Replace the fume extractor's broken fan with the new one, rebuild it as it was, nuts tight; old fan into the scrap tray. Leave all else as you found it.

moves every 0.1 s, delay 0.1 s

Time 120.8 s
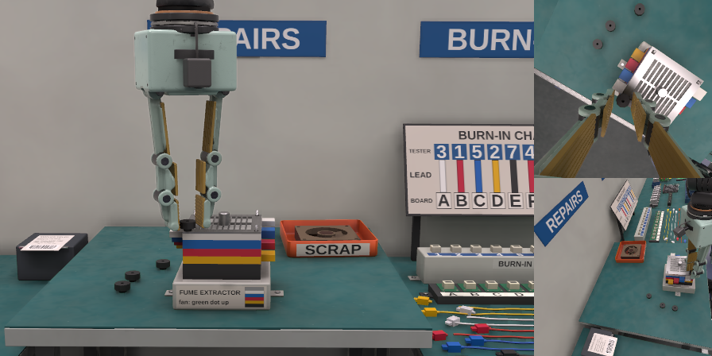C509 R473549473500600500591500541031e538370445

hold
hold
hold
R500501500
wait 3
R499489501500497500500
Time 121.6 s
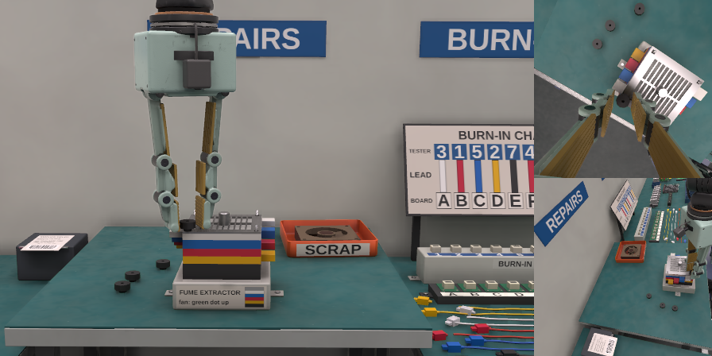C509 R473549473500600500591500541031e538370445

R497480502500493500500
R489480506500488500500
R479491511500484500500
R473498515500482499500
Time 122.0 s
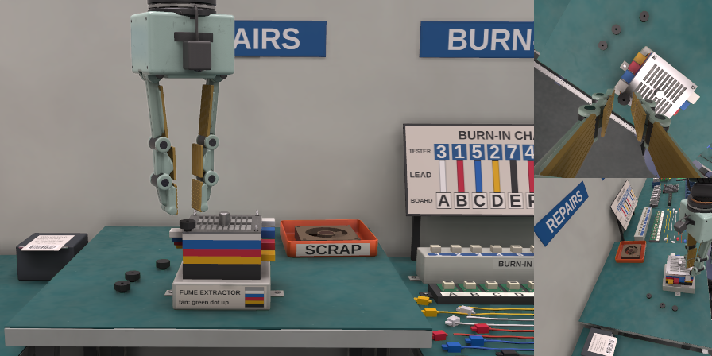C509 R471543474499600500587500550031e541368445

R472500515500481500500
R472501515500481501500
R472502515500482501500
R473506515500482501500
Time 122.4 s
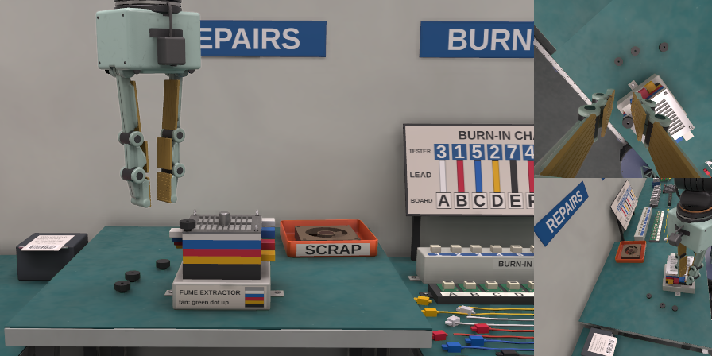C509 R459542481501600500569500572031e535374448

R475511514501481501500
R480518511501481501500
R486525507501482502500
R493531504501482502500
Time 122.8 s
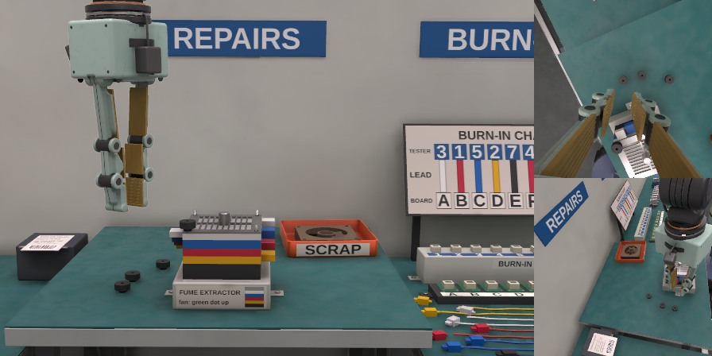C509 R449546486502600499547500589031e528384451

R498531501500482502500
R500532500500482501500
R500532500501482501500
R500529499501483501500
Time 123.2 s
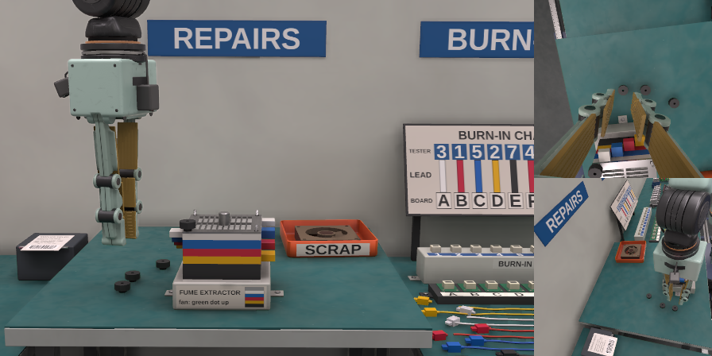C509 R447560487501600499521501598031e523393454

R500524499500485501500
R500514501500491501500
hold
hold
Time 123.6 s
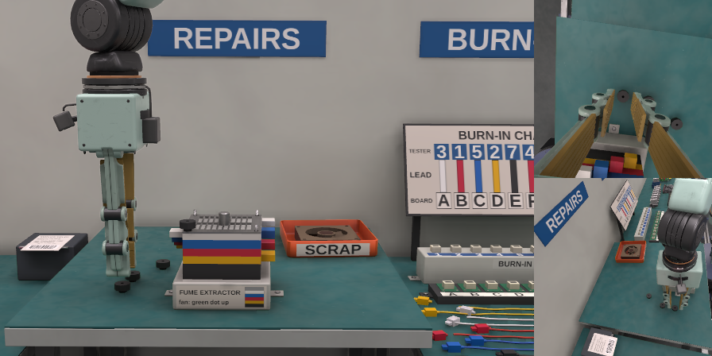C509 R446570487501600500500500600031e519399455

hold
R500509499
R500517499
R499518500
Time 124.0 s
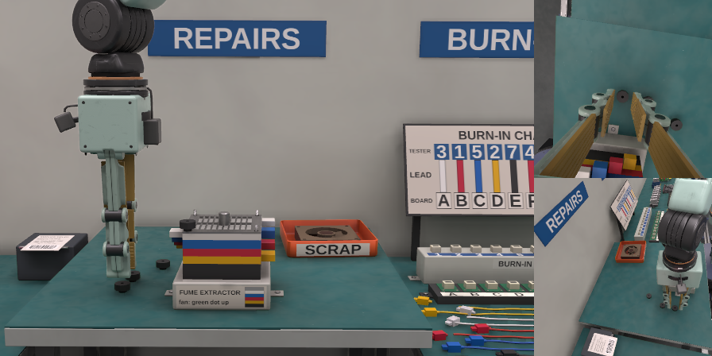C509 R447571487500600500500500600031e519399455

R500510500
R500504500
R500502500
hold
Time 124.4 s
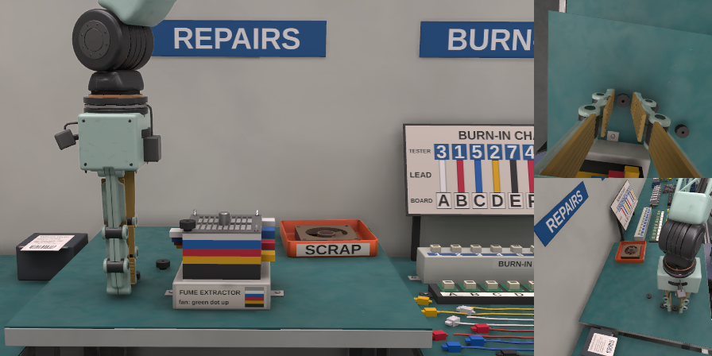C509 R446576487500600500500500600031e517403456

hold
R500500500500500500488
hold
hold
hold
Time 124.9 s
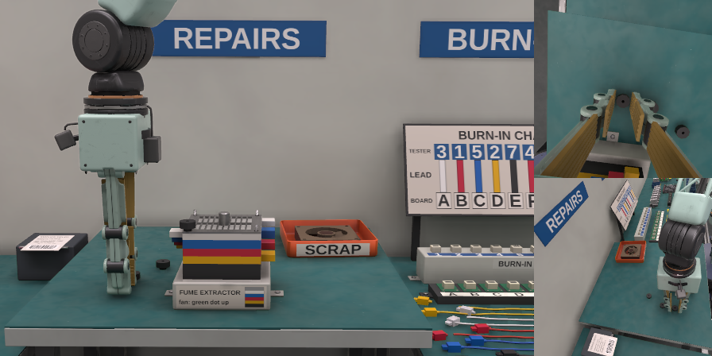C509 R446577487500600500500500600023e517403456

R500495500
R500486500500498500500
R500473500500494500500
R500460500500488500500
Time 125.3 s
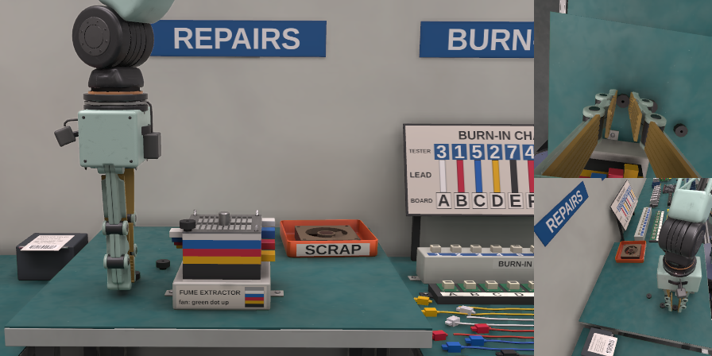C509 R446574487500600500499500600022e518401456

R501451500500484499500
R502448500500483499500
R509452497500483499500
R522459494499482499500
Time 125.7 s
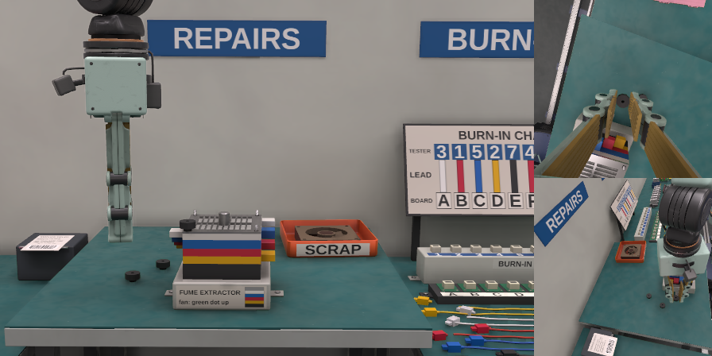C509 R447555487499600501477499597022e526388452

R535472490499482499500
R545487488499482499500
R549497486500483498500
R551500485500483498500
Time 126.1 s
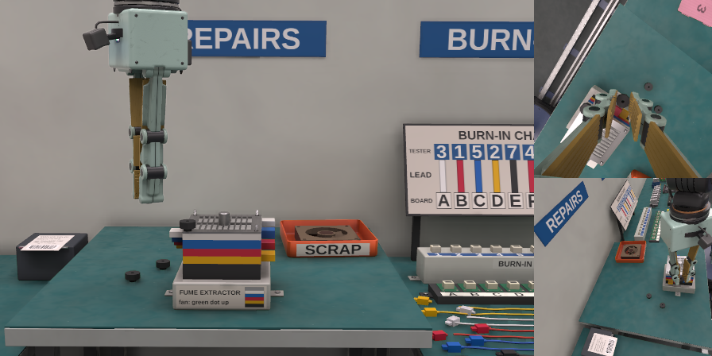C509 R460542483498600500452499588022e537373449

R551500485499482497500
R551500486499482497500
R549502486499483498500
R545504487499484498500
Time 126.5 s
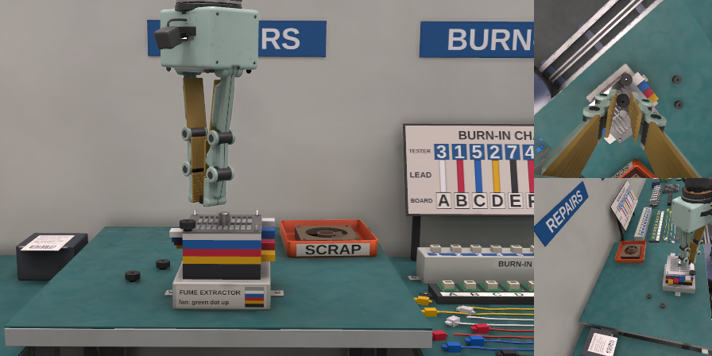C509 R482542477498600501430498572022e547363447

R534508490499488498500
R517512495499493497500
R505511499500497497500
R500506500500499498500
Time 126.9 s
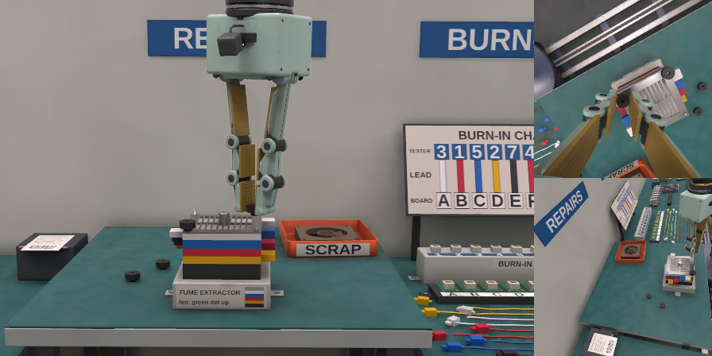C509 R497545473498600500419499558022e552359446

hold
R500500500
hold
R500501500
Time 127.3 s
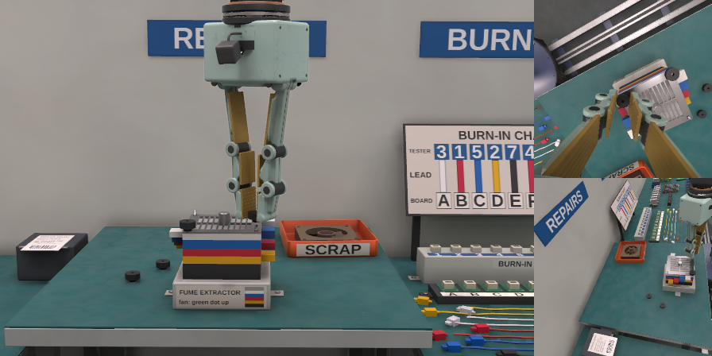C509 R497546473500600500418500557022e550360447

R499502500
R499503500
R500503500
R500504500
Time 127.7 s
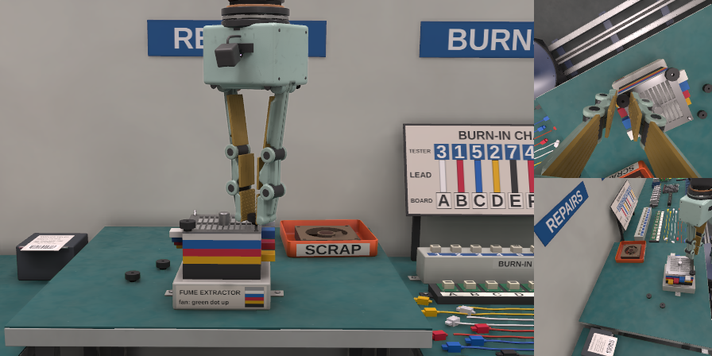C509 R496547473500600500418500557022e550361447

R500506500
R500507500
hold
hold
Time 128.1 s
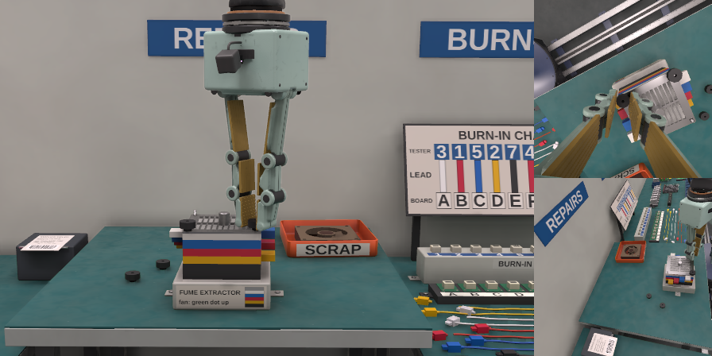C509 R497549473500600500418500557022e549362447

R500501500500517500500
R500501500500535500500
R500501500500541500500
R500501500500539500510
